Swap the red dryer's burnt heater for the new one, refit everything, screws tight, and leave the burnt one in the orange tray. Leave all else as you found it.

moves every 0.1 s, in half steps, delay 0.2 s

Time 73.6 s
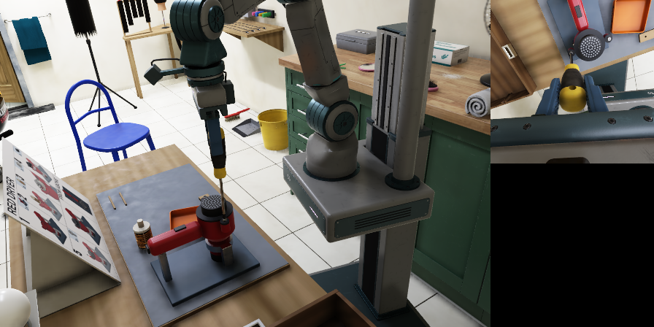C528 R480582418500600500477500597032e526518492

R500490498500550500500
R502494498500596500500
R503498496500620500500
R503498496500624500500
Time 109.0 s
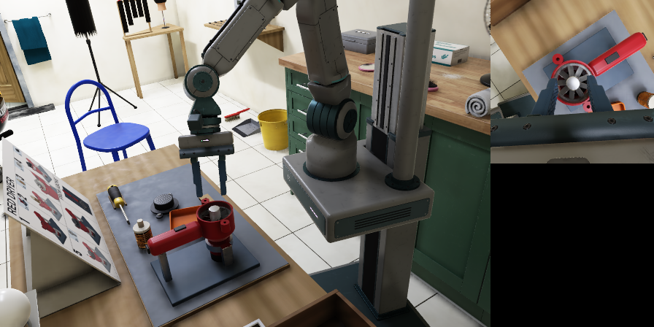C528 R473614428501591459400500499040e535516494

R500516500
R500534500
R500546500
R500546502
R502538502
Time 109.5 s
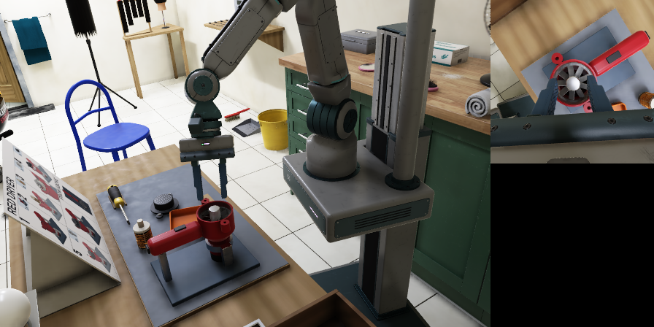C528 R473617427501591459400500499040e533516493

R502528500
R500516500
R500506500
hold
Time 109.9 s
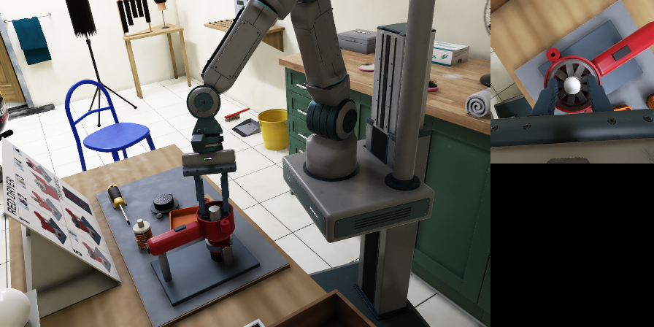C528 R473625428501591459400500499040e530517490

R500500500500500500460
R500500500
hold
hold
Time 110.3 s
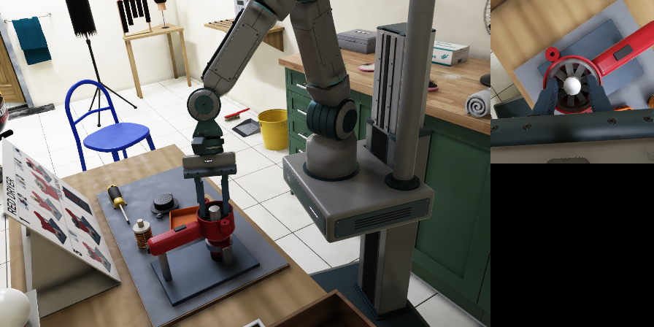C528 R473626428501591459400500499032e529518490

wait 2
R500478500
R500458500
R499444504
R496444511500502500500
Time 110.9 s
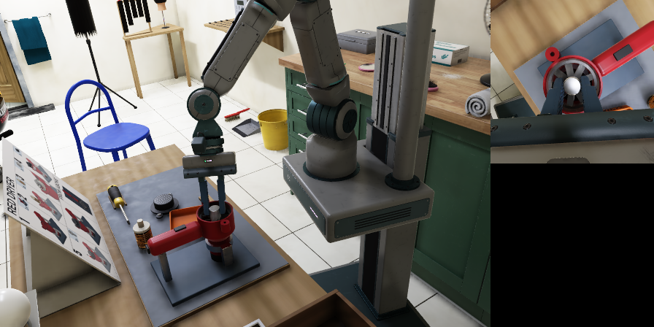C528 R472625428501591459400500499023e530517490

R483458539500512500500
R473480570500520500500
R465502589500526500500
R462512597500528500500
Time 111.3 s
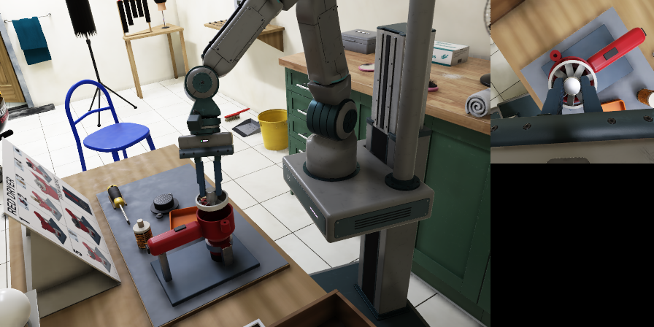C528 R471614431499591459400500502023e535515496

R463518599500528500500
R461518601500528500500
R461518599500528500500
R461518599502530500500
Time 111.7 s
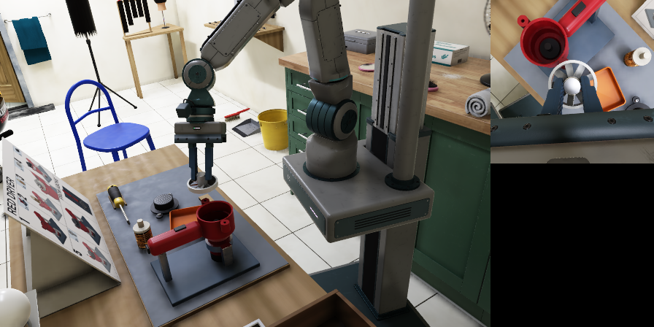C528 R464616450492591460402500521023e537514501

R463518599502530500500
R463518599500528500500
R462522597500528500500
R462530595502528500500
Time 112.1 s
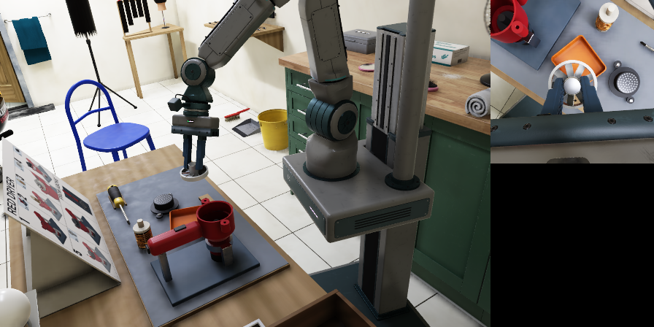C528 R456619471483591462409500541023e536515503

R468542588502524500500
R471554578500522500500
R476568563500518500500
R483578548500514500500e425526486
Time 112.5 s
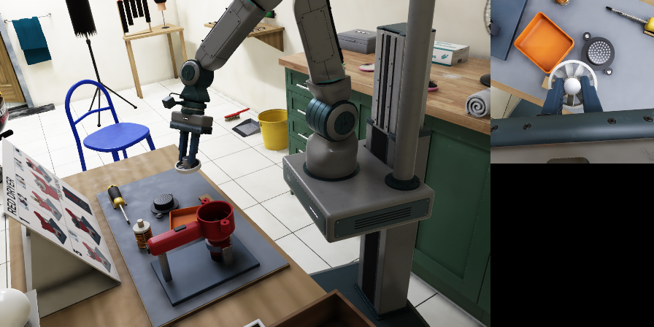C528 R447627492476591467419500559023e526517503

R490582531500508500500
R494580519502506500500
R496564509
R499546504
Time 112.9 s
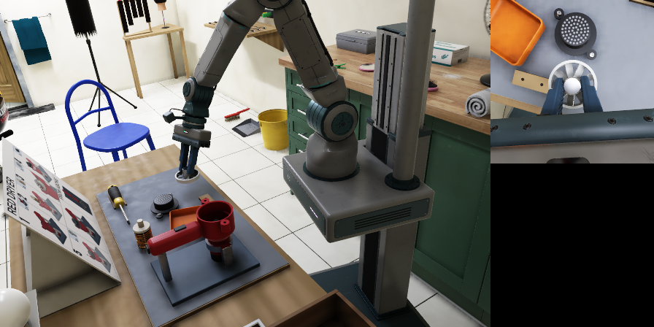C528 R444641501473591469425501566023e514521501

R502522500
hold
R500498500
hold
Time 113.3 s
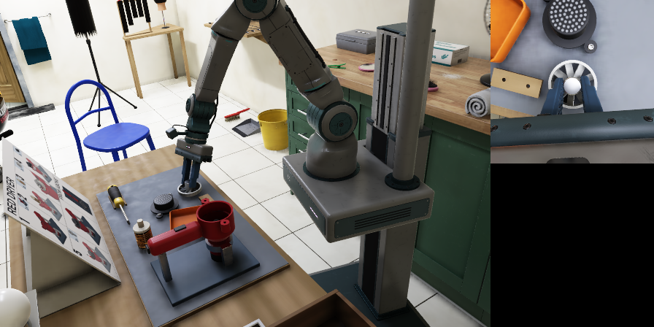C528 R444652502473591470425500567023e505525501

hold
R500504500
R500508498498500502500
R500510498
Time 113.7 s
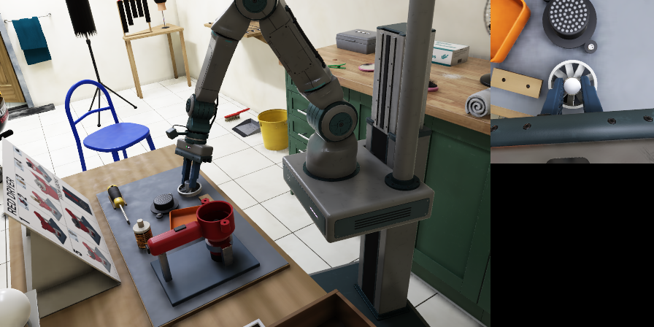C528 R444651502473591470425500567023e505525501

R500510500
R500510500
R500510500
R500500500
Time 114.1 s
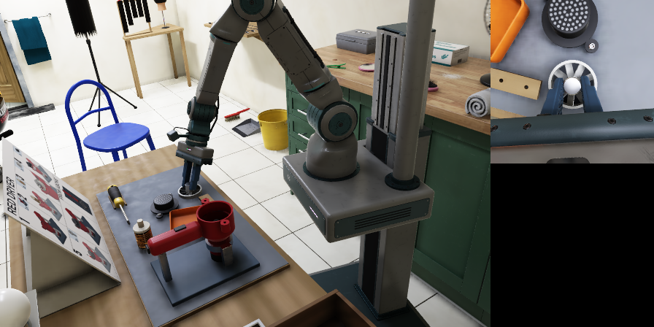C528 R444653502472591469425500567023e503526502

hold
hold
hold
hold
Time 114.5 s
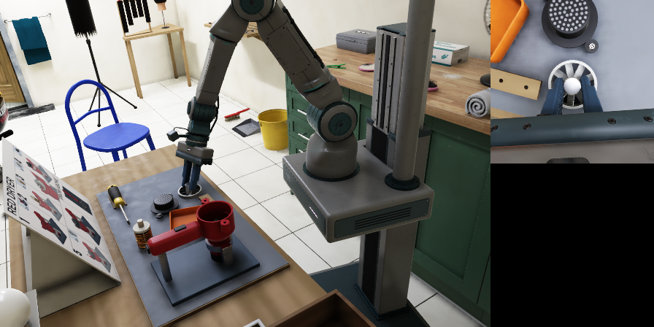C528 R444653502472591469425500567023e504526502

hold
R500500500500500500515
hold
hold
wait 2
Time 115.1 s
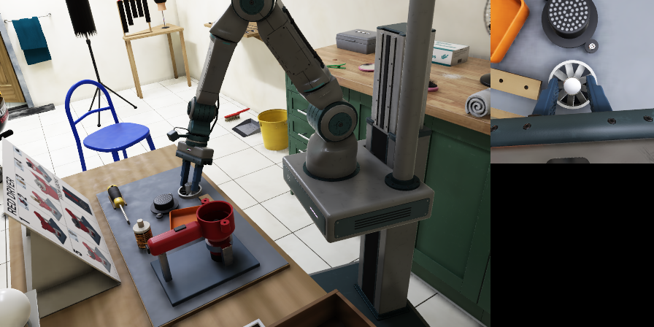C528 R444653502472591469425500567038e504526502

hold
R500474500
R500448500
R503424496502498500500
R504418489502496498500
R509414475505492497500
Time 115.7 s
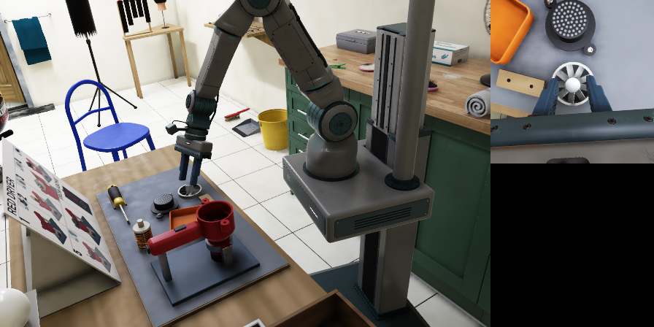C528 R444646502472591469425500567038e508524502

R513418464507488497500
R520428447509482498500
R527442430511476496497
R531460418515470497500
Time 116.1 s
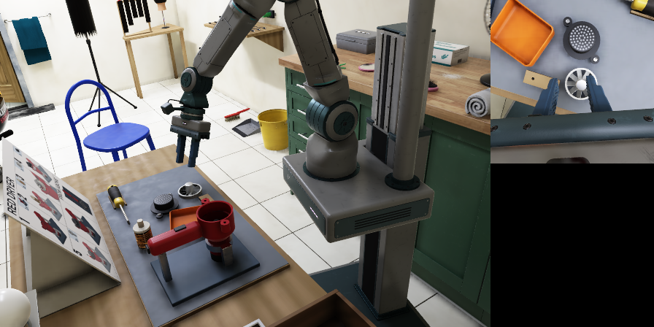C528 R446629496475592470421499561038e523517502

R535476411515468497500
R536486407515468495500
R536490407515468495500
R536494407515466495500
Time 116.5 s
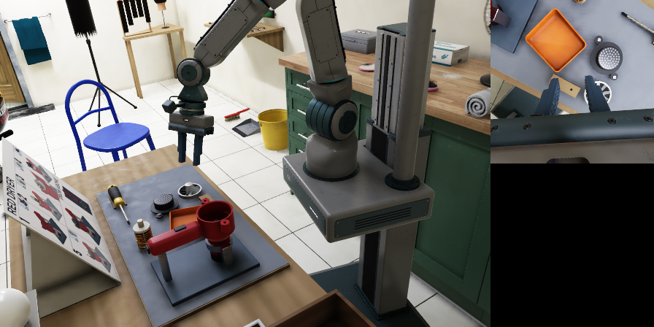C528 R454621476485596477409495540035e534515501

R536494407515466495496
R536494405515468495500
R536494405515468497495
R536494407515468497500
